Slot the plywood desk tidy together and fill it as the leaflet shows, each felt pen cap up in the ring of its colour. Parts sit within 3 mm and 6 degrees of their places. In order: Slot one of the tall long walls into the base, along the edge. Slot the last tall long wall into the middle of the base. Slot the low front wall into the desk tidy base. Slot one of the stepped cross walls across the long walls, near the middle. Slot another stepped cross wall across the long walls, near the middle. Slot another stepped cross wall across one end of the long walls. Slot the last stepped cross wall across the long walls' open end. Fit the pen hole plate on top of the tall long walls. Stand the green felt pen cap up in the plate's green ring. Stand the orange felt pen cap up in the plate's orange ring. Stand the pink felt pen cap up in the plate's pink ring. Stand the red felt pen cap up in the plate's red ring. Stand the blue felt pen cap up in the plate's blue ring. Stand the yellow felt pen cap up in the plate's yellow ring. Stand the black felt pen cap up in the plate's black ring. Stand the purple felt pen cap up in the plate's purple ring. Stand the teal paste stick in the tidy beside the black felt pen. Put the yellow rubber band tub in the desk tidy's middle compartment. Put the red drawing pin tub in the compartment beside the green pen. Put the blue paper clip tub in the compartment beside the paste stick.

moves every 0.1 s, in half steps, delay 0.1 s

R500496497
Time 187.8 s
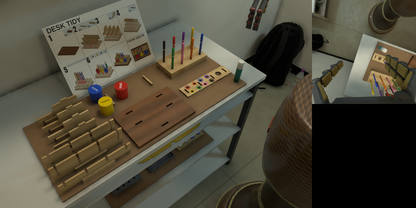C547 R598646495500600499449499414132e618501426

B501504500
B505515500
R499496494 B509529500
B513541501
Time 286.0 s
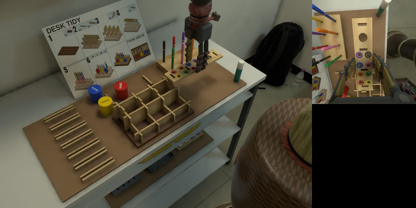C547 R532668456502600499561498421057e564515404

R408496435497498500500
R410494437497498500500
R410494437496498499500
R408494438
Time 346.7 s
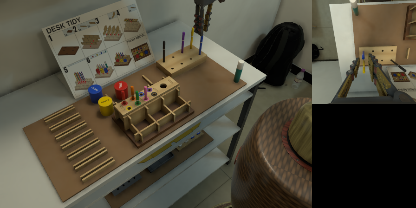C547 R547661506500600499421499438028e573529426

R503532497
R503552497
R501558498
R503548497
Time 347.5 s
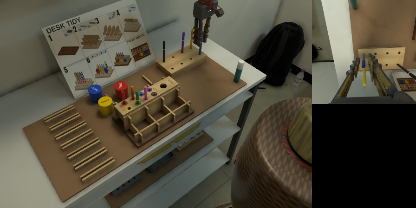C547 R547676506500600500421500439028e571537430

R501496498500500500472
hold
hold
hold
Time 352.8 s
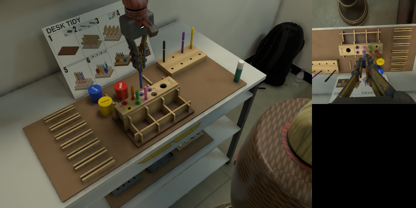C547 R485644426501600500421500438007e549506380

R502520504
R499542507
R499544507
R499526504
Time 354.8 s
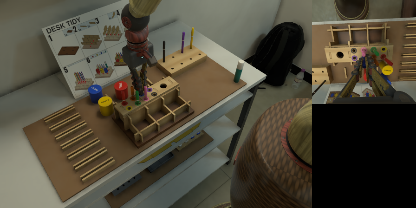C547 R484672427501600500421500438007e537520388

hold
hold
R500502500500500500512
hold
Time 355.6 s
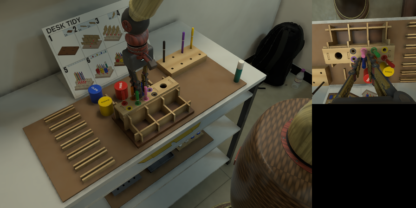C547 R484674427501600500421501438019e536522389

hold
hold
hold
R503482500
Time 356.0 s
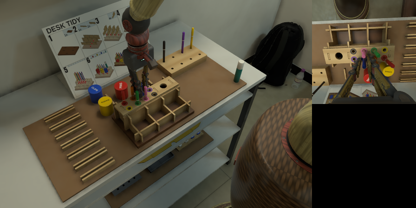C547 R484674427501600500421500438019e536522389

R503464500
R503436500
R504418501
R507418511
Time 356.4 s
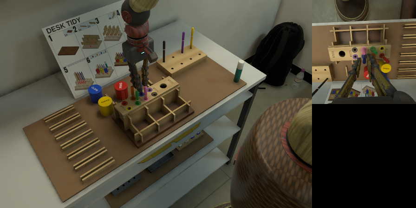C547 R484665427500600500421500438019e539517387

R517436524500500500509
R532466549
R543488574
R553500587
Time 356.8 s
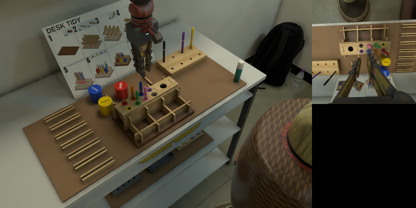C547 R489654434500600500422500438019e546511386

R556502592
R558504591502500501500
R558504591
R559504589503500500500
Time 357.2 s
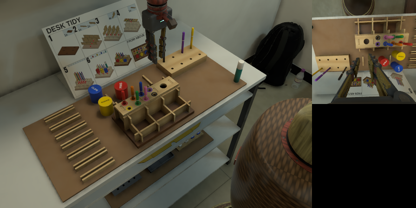C547 R500655454499600499421499438028e551513396

R558504591
R556506590503500500500
R556504590
R556504590503500500500
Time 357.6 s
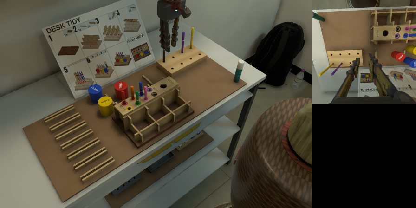C547 R512657475499600500421499438028e556518407

R556504590
R554504588504500501500
R556504587
R556504587
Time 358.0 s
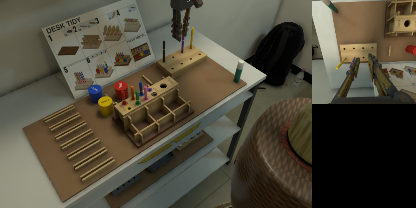C547 R524659495498600500421499438028e562524418

R554504585
R549506576
R539506563
R527504543
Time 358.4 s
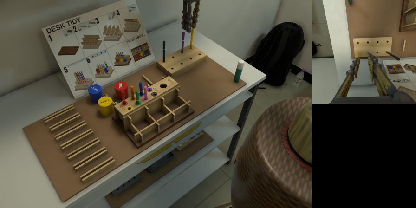C547 R535661513498600500421499438028e567533428

R517500524504500501500
R509498508
hold
R500496497
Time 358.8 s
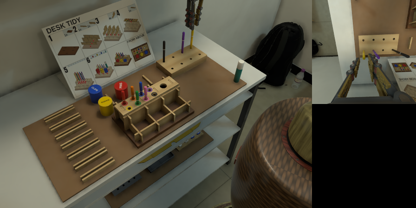C547 R538662518498600502421499438028e569537432

hold
hold
hold
hold
hold
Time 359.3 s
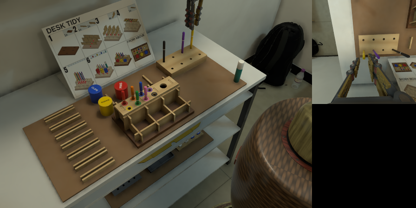C547 R538662518498600502421499438028e569537432

hold
R499494494
hold
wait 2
R500512497497500497500
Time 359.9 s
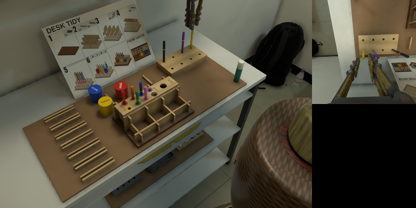C547 R538661518498600502421500438028e569536431

R500532497495500496500
R500552497495500496500
R498556499
R501544496
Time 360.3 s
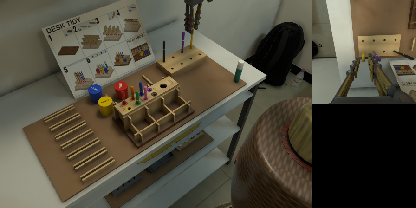C547 R538668518500600499421499438028e567542434

R501526496
hold
R501500496
hold
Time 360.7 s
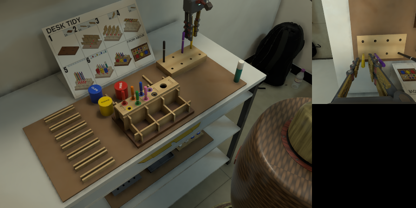C547 R537676518500600499421499438028e567546436

R500498497500500500472
hold
hold
hold
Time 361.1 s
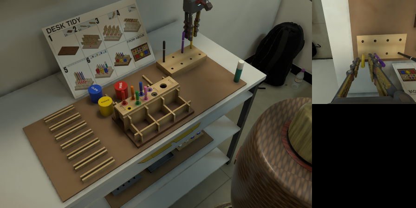C547 R537676518500600499421499438028e566547436

hold
R503496497
hold
hold
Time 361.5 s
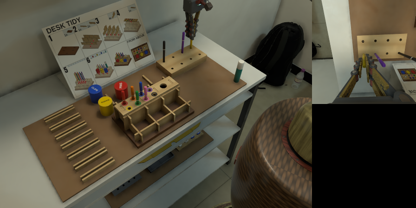C547 R538676518500600499421500438009e567547436

hold
hold
hold
hold
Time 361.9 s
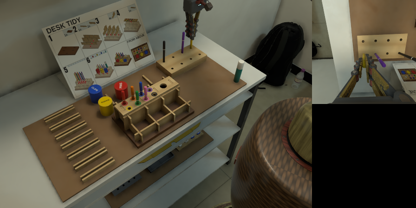C547 R538676518500600500421500438008e567546436

R499482494
R499464494
R499438494
R498424490
R490432471499500502500
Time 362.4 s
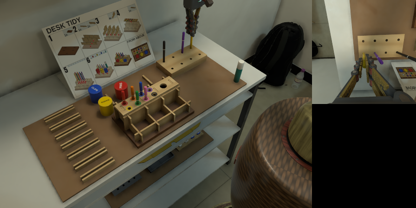C547 R538670518501600500421501438007e567542434

R485450452
R474464430
R467466414
R462466407
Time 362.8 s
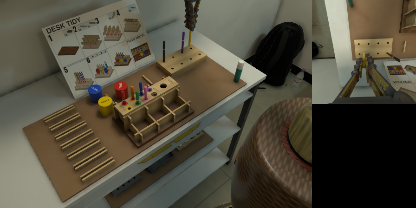C547 R534659508500600500421500438007e566531426

R459464405
R456464405
R454464408
R451464411
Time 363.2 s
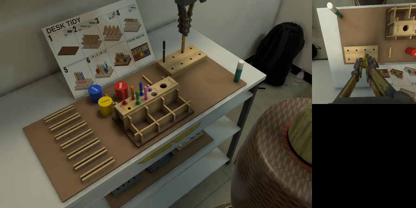C547 R525652488500600500421501438007e563519413

R450462413
R448462411
R446462412
R444464413
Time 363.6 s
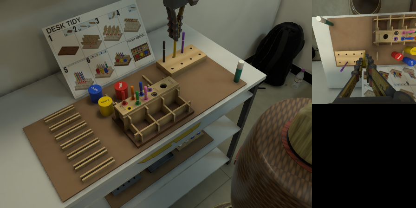C547 R515645470501600500421501438007e561510400

R444464413
R444464413
R444464413
R443464415
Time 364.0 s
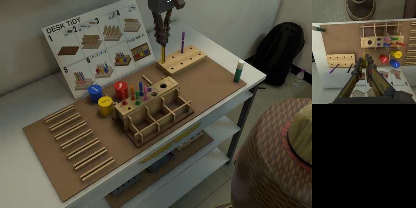C547 R503638451501600500421501438007e558504389

R443464415
R443468415
R443474415
R443486412
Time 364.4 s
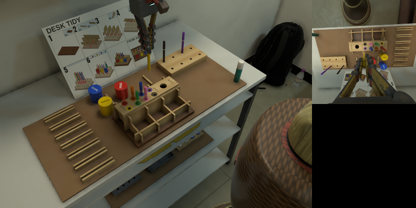C547 R490631433501600500421501438007e556500378

R446496415
R454514426
R466530444
R478550464
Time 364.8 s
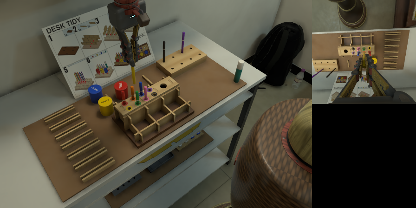C547 R479631415501600500421501438007e552500371

R488558477
R494548488
R498528493
R503510497
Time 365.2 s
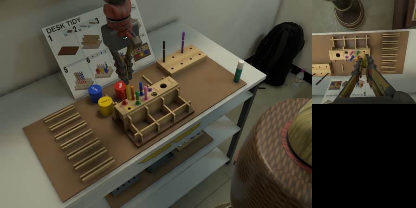C547 R475642409501600500421501438007e545505371

hold
hold
hold
R502498501
